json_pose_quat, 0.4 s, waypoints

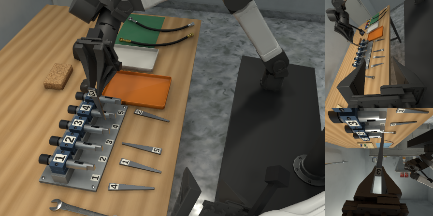R 488 26 193, -7 93 -37, -99 -4 9, 17. L 194 194 209, 48 -76 -44, -84 -24 -49, 75. Camera 195 478 662, 19 -68 -71, -96 -29 1
{"right": {"position": [0.488, 0.026, 0.193], "rotation": [0.360, -0.578, 0.591, 0.432], "gripper": 0.017}, "left": {"position": [0.194, 0.194, 0.209], "rotation": [0.115, 0.597, -0.604, 0.516], "gripper": 0.075}}

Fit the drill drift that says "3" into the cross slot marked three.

{"right": {"position": [0.495, 0.029, 0.193], "rotation": [0.403, -0.606, 0.536, 0.427], "gripper": 0.012}, "left": {"position": [0.194, 0.193, 0.209]}}
